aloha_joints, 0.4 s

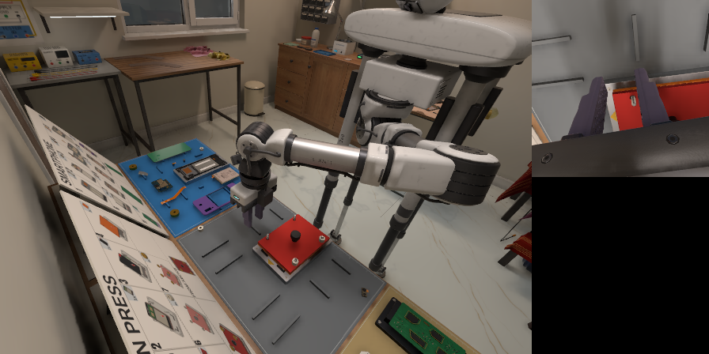R joints -50 105 88 115 76 87 20, 675 -65 81, -1 1 -100, -100 -9 1, 29. Torso joints 528. Base. Camera 975 260 556, -57 -55 -61, -73 68 7
[-0.871, 1.824, 1.530, 2.001, 1.321, 1.512, 0.354, 0.27, 0.528, 0.000, 0.000, 0.000]

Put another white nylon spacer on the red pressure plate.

[-0.580, 1.811, 1.594, 1.701, 1.334, 1.517, 0.312, 0.27, 0.528, 0.000, 0.000, 0.000]
